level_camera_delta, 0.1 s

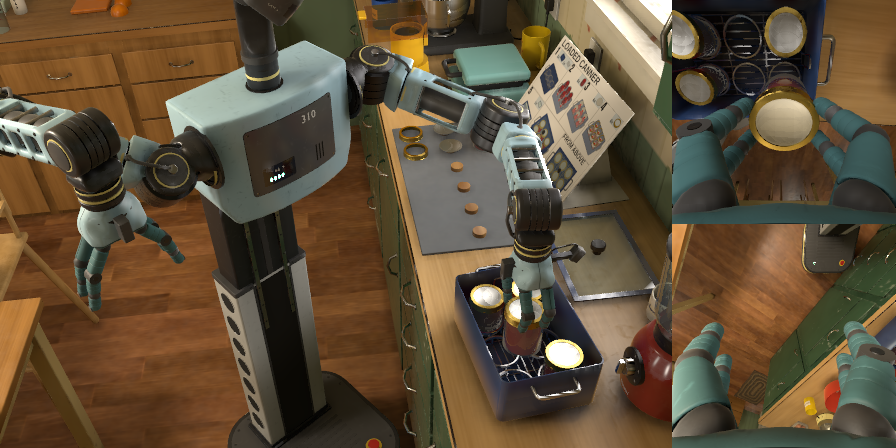R -344 672 712, 0 100 0, 77 0 64, 112, tips 19 -66 131, 19 66 131, -19 66 131, -19 -66 131. L 261 933 836, 1 100 -4, 16 -4 -99, 54, tips 20 35 130, 19 -36 131, -19 -35 131, -19 36 131. Base. Camera 2081, -5 65 76, 100 8 0

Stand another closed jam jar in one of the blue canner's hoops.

R499500501 L500508491497497498485t499479496i500537489m500535489r500464489 B500500500
